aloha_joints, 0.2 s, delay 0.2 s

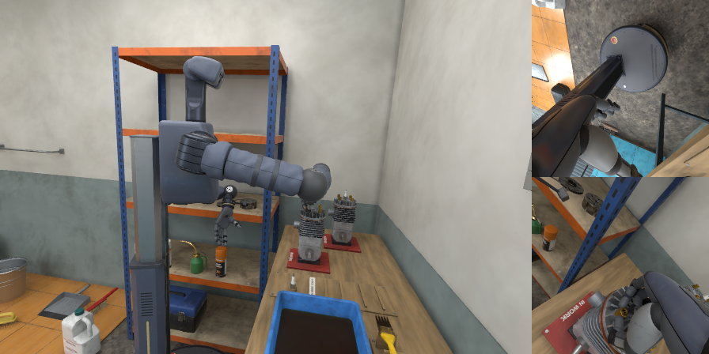R joints 77 16 -85 82 93 -55 -26, 521 82 254, 0 0 -100, 6 100 0, 5, tips 18 30 106, 18 58 108, 6 43 74, -10 40 66, -21 40 60. L joints -38 14 9 136 54 -102 136, 199 150 119, 26 -88 -40, 57 -20 80, 96, tips 15 12 123, 21 -106 124, 4 -106 125, -13 -107 122, -28 -104 102. Torso joints 826. Base. Camera 116 -969 602, 20 96 -18, 98 -19 5
[-0.672, 0.243, 0.160, 2.372, 0.938, -1.779, 2.373, 1.00, 0.015, 0.012, 0.123, 0.021, -0.106, 0.124, 0.004, -0.106, 0.125, -0.013, -0.107, 0.122, -0.028, -0.104, 0.102, 1.343, 0.285, -1.484, 1.439, 1.620, -0.967, -0.453, 0.05, 0.018, 0.030, 0.106, 0.018, 0.058, 0.108, 0.006, 0.043, 0.074, -0.010, 0.040, 0.066, -0.021, 0.040, 0.060, 0.826, 0.000, 0.000, 0.000]

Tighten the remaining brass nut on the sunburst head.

[-0.672, 0.243, 0.160, 2.372, 0.937, -1.779, 2.373, 1.00, 0.015, 0.012, 0.123, 0.021, -0.106, 0.124, 0.004, -0.106, 0.125, -0.013, -0.107, 0.122, -0.028, -0.104, 0.102, 1.342, 0.288, -1.484, 1.442, 1.620, -0.967, -0.453, 0.00, 0.021, 0.054, 0.094, 0.023, 0.037, 0.092, 0.006, 0.043, 0.069, -0.010, 0.040, 0.061, -0.020, 0.040, 0.055, 0.826, 0.000, 0.000, 0.000]
